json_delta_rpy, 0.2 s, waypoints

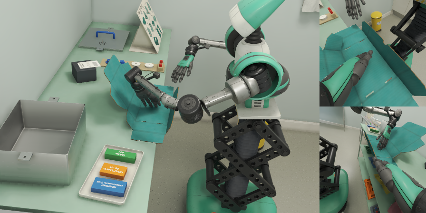R 292 -271 863, -23 22 -95, 59 81 5, 28, tips 56 104 74, 26 141 100, 4 153 102, -18 145 97, -40 123 85. L 462 89 857, -31 42 -85, 24 90 36, 29, tips 56 -104 74, 26 -144 97, 5 -153 102, -17 -145 98, -40 -123 85. Base. Camera 387 1567 1814, 3 -85 -53, -99 -8 7

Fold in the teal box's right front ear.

{"right": {"position": {"x": -35.6, "y": 21.5, "z": -25.2}, "rotation": {"roll": 2.0, "pitch": -1.0, "yaw": -0.5}, "index": {"index_x": 0.4, "index_y": 2.3, "index_z": -3.4}, "middle": {"middle_x": 0.1, "middle_y": 0.0, "middle_z": 0.0}, "ring": {"ring_x": 0.0, "ring_y": -0.1, "ring_z": 0.1}, "little": {"little_x": -0.2, "little_y": 0.1, "little_z": -0.4}}, "left": {"position": {"x": -1.7, "y": 3.5, "z": -8.7}, "rotation": {"roll": 3.9, "pitch": 1.0, "yaw": 0.0}, "grip": 0.30, "thumb": {"thumb_x": 0.0, "thumb_y": -0.2, "thumb_z": 0.1}, "index": {"index_x": -0.1, "index_y": 0.0, "index_z": 0.0}, "middle": {"middle_x": -1.0, "middle_y": 1.0, "middle_z": 0.0}, "ring": {"ring_x": -6.0, "ring_y": 10.0, "ring_z": 9.0}, "little": {"little_x": -0.8, "little_y": -0.5, "little_z": -0.4}}, "base": {"forward": 0.0, "left": 0.1, "turn_left": 0.0}}
